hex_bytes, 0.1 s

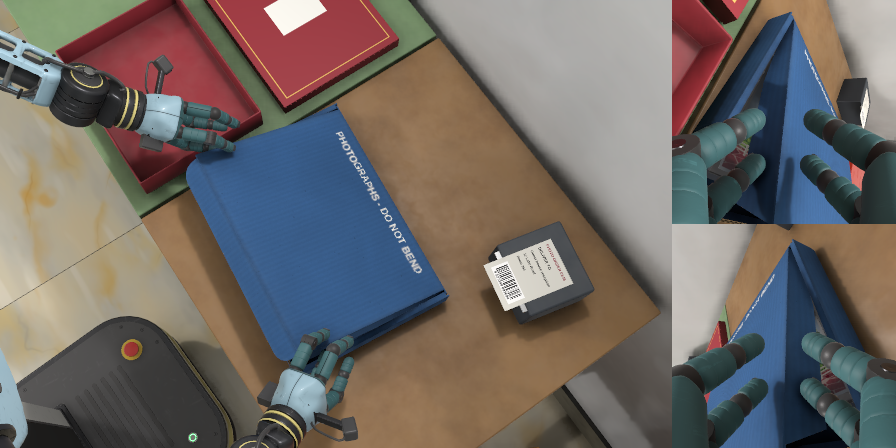R 9 1100 160, 46 50 73, 4 81 -58, 24, tips 18 -21 131, 19 20 131, -19 20 131, -19 -20 131. L -164 1101 489, 83 55 -3, 53 -81 -24, 25, tips 19 21 131, 19 -20 131, -19 -22 132, -19 20 131. Base. Camera 1221, 1 95 30, 100 -1 0

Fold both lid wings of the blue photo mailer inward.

7E683E81B8077FB7F4C898008008008008008008008008008008008007EC7C081C80B7FC7FFC78800800800800800800800800800800800800800800800
